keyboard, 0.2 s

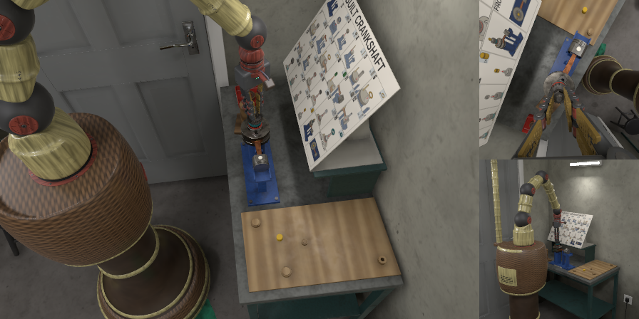R -14 827 764, -1 100 0, -83 -1 -56, 21. Base. Camera 1096, -6 82 57, 100 7 0

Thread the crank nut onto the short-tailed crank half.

> e24 x6
